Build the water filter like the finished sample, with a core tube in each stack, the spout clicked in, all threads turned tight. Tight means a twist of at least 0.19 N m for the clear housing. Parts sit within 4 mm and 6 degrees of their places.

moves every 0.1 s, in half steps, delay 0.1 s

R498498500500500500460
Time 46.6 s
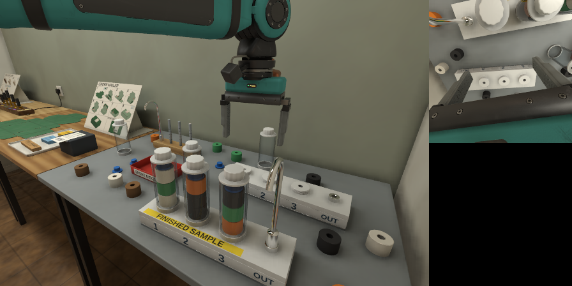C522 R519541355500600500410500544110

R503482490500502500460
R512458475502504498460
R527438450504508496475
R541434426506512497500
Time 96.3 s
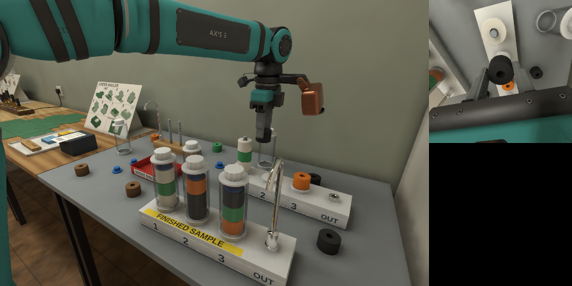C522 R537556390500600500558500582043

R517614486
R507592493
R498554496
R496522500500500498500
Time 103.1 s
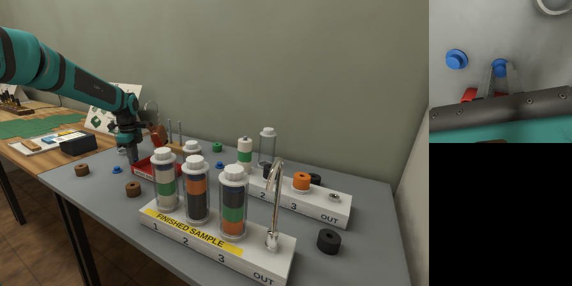C522 R416597439500600500513500599021

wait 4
R502496498
R509468495500498500500
R517434492500494500500
R540404484500488500500
R563396474500480500500
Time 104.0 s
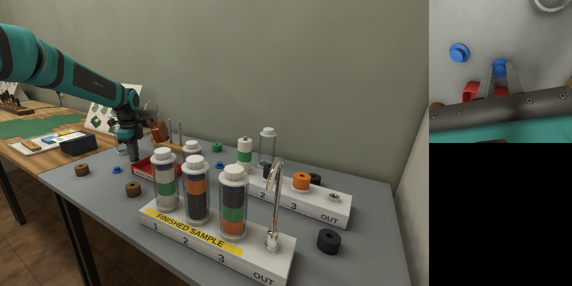C522 R419588438500600500510500599021

R586402466500474500500
R598410461500470500500
R607420458500468500500
R613428459500466500500
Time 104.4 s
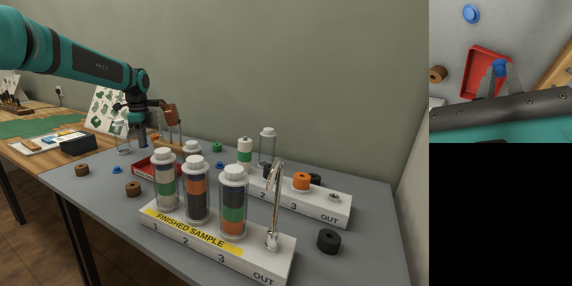C522 R435572433500600500493500600021

R617436457500466500500
R619440455500464498500
R621446453500464498500
R623448454500462498500
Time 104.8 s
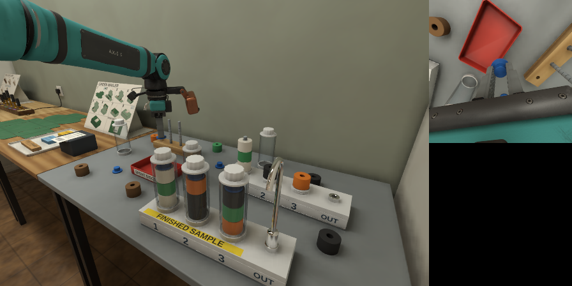C522 R455562425500600500472499596021

R623454454500462498500
R623456454498462498500
R623460454498462498500
R625462454498462498500
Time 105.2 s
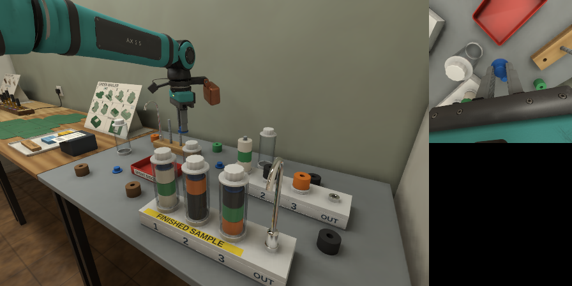C522 R477554417500600500451500587021

R627466454500462500500
R627468452500462500500
R627472452500462500500
R625478452500460498500
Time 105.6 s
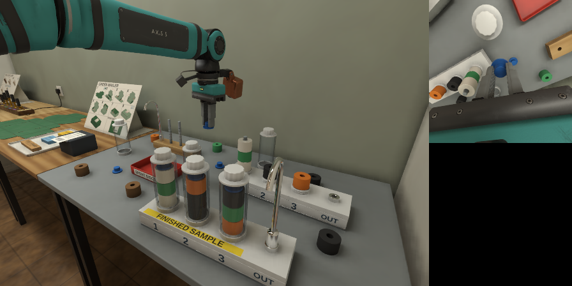C522 R499549409499600500432499573021

R623486454500462498500
R617496457500464498500
R588512466498472498500
R556528477498482498500
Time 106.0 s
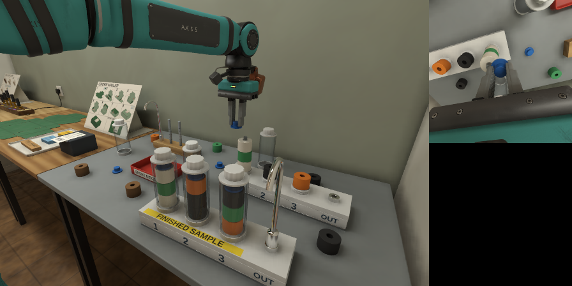C522 R520548402500600500418499557021

R523524490
hold
hold
R496498500
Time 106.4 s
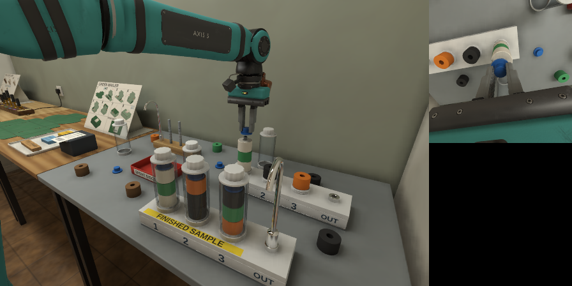C522 R523551401500600500416500554021

hold
hold
hold
R496498500
R494498499
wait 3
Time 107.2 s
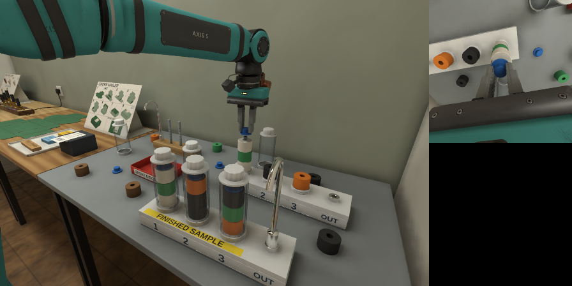C522 R522552401500600500416500554021

R496508500
R496520498
R496528498
R498526498
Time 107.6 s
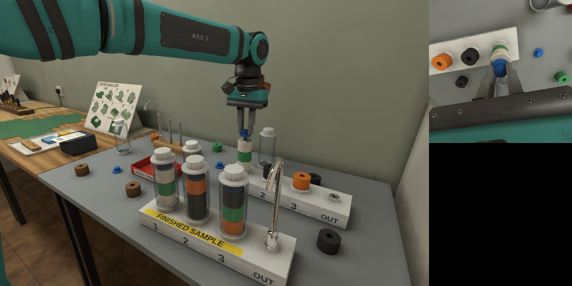C522 R522555401500600500416500554021

R498516500
R498508500
hold
hold
R498500500500500500515
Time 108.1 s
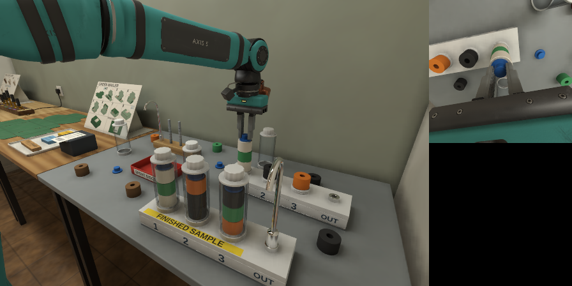C522 R522557401500600500416500554021

hold
hold
R496496498
R496478498
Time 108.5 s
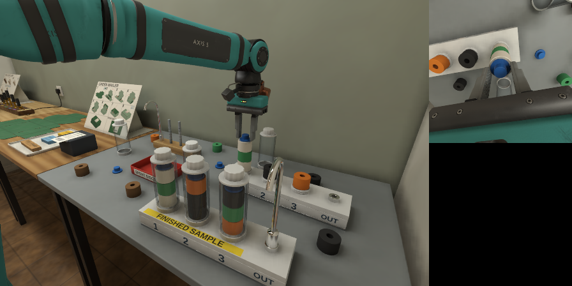C522 R522557401500600500416500554036

R496450498
R486424503500496500500
R463414506500488500500
R432422514500478500516
